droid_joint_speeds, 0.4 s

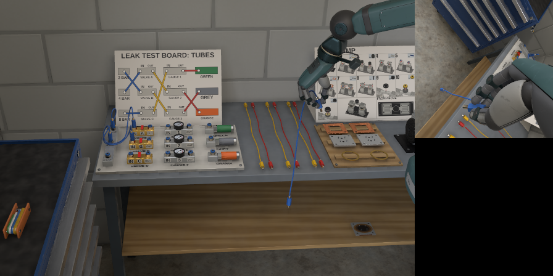R joints 33 -8 120 48 -36, 374 -211 1151, -35 -20 -92, 94 -4 -35, 5, tips 16 36 124, 24 54 125, 6 57 125. Torso joints 661. Base. Camera 761 1040 1797, -5 -85 -52, -100 6 0

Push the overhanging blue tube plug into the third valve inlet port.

[-0.01, 0.01, 0.00, -0.01, 0.01, 1.00, 0.000, 0.000, 0.000, 0.000, 0.000, 0.000, 0.000, 0.000, 0.000, 0.000, 0.000, 0.000, 0.000]
